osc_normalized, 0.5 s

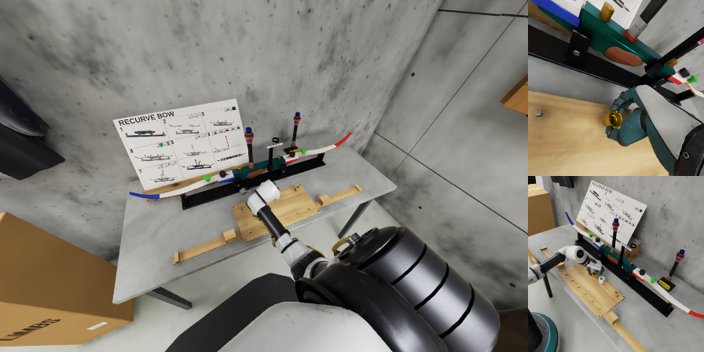R 483 -346 29, 0 0 -100, 82 -58 0, 28, tips 15 25 124, 23 68 125, 6 68 125, -10 40 64, -21 39 57. Base. Head -34 47. Camera 57 -49 756, 56 -38 -73, -57 -82 0

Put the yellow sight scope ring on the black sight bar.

[0.013, -0.026, 0.285, 0.001, 0.000, -0.014, 0.72, 0.000, 0.000, 0.000, -0.003, -0.013, -0.004, 0.005, -0.007, 0.000, 0.001, 0.001, -0.026, -0.003, 0.002, -0.018, 0.000, 0.000, 0.000, 0.000, 0.000]
